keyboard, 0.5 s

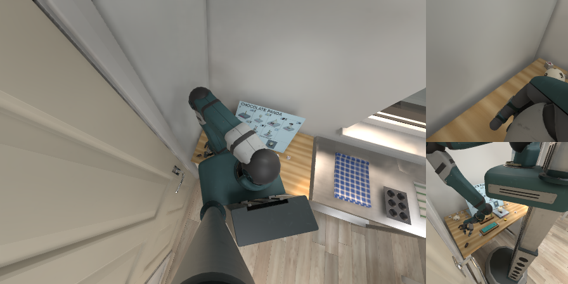R -53 963 317, -47 88 -7, -2 7 100, 12, tips 15 27 124, 15 66 126, 6 43 74. Base. Camera 1027, 0 93 36, 100 0 0

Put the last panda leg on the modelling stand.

> a14 f14 s13 k1 q5 l2 x1
